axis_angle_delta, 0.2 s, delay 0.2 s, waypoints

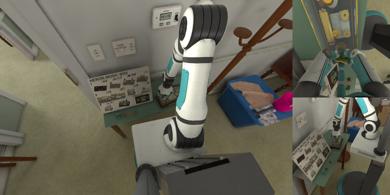R 418 -67 102, 0 0 -100, -60 80 0, 11, tips 0 -13 146, 12 -4 145, 9 12 147, -7 10 145, -13 -4 145. Camera 5 173 915, 46 -10 -88, -21 -98 0

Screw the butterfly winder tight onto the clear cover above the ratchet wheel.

position: 0.0 0.0 0.0; rotation: 0.00 0.00 -1.00 48.7; gripper: 0.0; thumb: 0.0 0.3 -0.2; index: -0.3 0.1 -0.2; middle: -0.3 -0.4 -0.2; ring: 0.1 -0.3 -0.2; little: 0.1 0.0 -0.1
